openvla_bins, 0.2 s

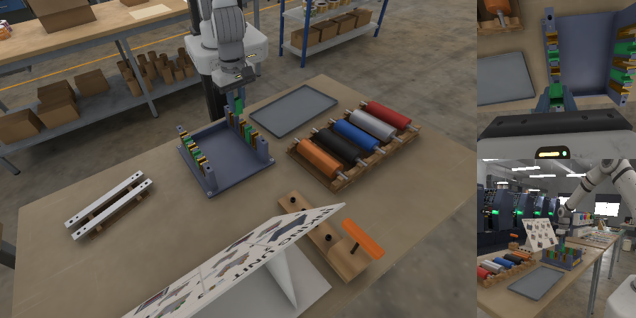R -4 -159 719, 9 67 74, -85 43 -29, 22. Base. Camera 552, -9 -68 -73

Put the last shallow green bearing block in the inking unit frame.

128 133 134 128 128 128 0 128 128 128
